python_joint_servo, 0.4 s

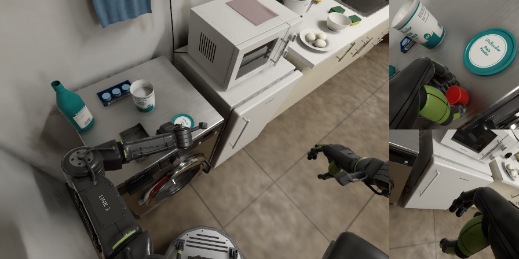R joints 95 71 -75 134 -103 80 -130, 399 -224 223, -1 -1 -100, 97 25 -1, 50, tips 15 14 124, 24 79 125, 6 79 126, -10 40 66, -21 40 59. L joints 81 51 -98 106 43 -84 102, 513 282 26, -1 1 -100, -78 -63 0, 29, tips 15 -25 124, 21 -69 126, 3 -68 125, -13 -62 122, -27 -65 109. Torso joints 423. Camera 111 189 812, 51 0 -86, 13 -99 8
right.servo_j([1.666, 1.232, -1.310, 2.330, -1.793, 1.388, -2.270])
right.gripper.move(0.050)
right.move_thumb(0.015, 0.014, 0.124)
right.move_index(0.024, 0.079, 0.125)
right.move_middle(0.006, 0.079, 0.126)
right.move_ring(-0.010, 0.040, 0.066)
right.move_little(-0.021, 0.040, 0.059)
left.servo_j([1.408, 0.889, -1.719, 1.856, 0.747, -1.462, 1.782])
left.gripper.move(0.029)
left.move_thumb(0.015, -0.025, 0.124)
left.move_index(0.021, -0.069, 0.126)
left.move_middle(0.003, -0.068, 0.125)
left.move_ring(-0.013, -0.062, 0.122)
left.move_little(-0.027, -0.065, 0.109)
torso.move(0.423)

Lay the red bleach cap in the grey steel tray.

right.servo_j([1.671, 1.231, -1.307, 2.328, -1.786, 1.393, -2.271])
right.move_thumb(0.015, 0.014, 0.125)
left.servo_j([1.509, 0.930, -1.667, 1.909, 0.846, -1.545, 1.713])
left.gripper.move(0.014)
left.move_thumb(0.016, -0.038, 0.121)
left.move_index(0.020, -0.060, 0.123)
left.move_middle(0.004, -0.064, 0.123)
left.move_ring(-0.013, -0.063, 0.122)
torso.move(0.421)
